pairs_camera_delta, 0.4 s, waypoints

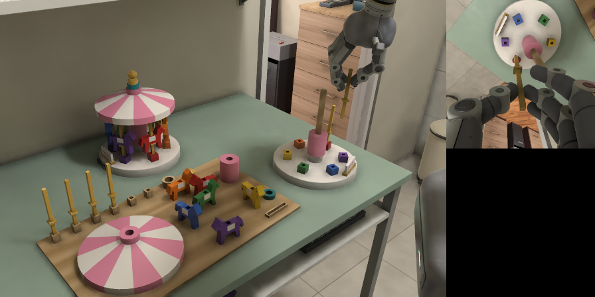R 311 -175 1040, -12 70 71, -99 -17 0, 3, tips 0 -14 176, 30 22 178, 0 12 177, -30 22 178. Base. Camera 635, 1 -87 -50

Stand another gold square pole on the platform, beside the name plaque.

position x=+20 y=+68 z=+46 rotation rx=+0.4 ry=-1.4 rz=-1.4 grip=-3 thumb thumb_x=+0 thumb_y=+8 thumb_z=-3 index index_x=+0 index_y=+0 index_z=-1 middle middle_x=+0 middle_y=-9 middle_z=-3 ring ring_x=+0 ring_y=+0 ring_z=-1 | base forward=+0 left=+0 turn_left=+0.0
